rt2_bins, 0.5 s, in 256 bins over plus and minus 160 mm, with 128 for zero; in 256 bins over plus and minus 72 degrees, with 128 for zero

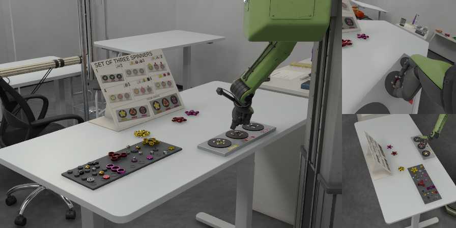R 69 -584 46, 21 -12 -97, -48 -88 0, 6, tips 17 32 106, 18 63 107, 7 43 74, -10 40 66. Camera 282 1114 668, 2 -95 -32, -100 -2 0

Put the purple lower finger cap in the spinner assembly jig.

0 203 175 140 139 140 181 237 128 128 128 128 128 128 128 128 128 128 128 128
